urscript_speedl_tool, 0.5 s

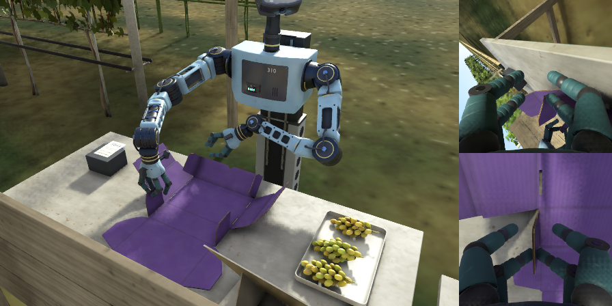R -274 785 993, 0 100 -1, 86 0 -51, 44, tips 19 -31 131, 19 30 131, -19 6 125, -19 -7 125. L -83 782 1270, -82 57 8, 37 63 -68, 30, tips 18 23 131, 19 -23 131, -19 -23 131, -19 24 131. Base. Camera 856, -1 53 85, 100 1 0

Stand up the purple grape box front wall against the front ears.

speedl(in_tool([0.004, 0.000, -0.002, 0.00, 0.00, 0.00]), a=5) # right
rq_move(153) # right
set_thumb([0.000, 0.000, 0.000]) # right
set_index([0.000, 0.000, 0.000]) # right
set_middle([0.000, 0.000, 0.000]) # right
set_ring([0.000, 0.000, 0.000]) # right
speedl(in_tool([-0.013, 0.060, 0.046, -0.01, -0.15, 0.14]), a=5) # left
rq_move(186) # left
set_thumb([0.000, 0.000, 0.000]) # left
set_index([0.000, 0.000, 0.000]) # left
set_middle([0.000, 0.000, 0.000]) # left
set_ring([0.000, 0.000, 0.000]) # left
set_base([0.000, 0.000, 0.000])
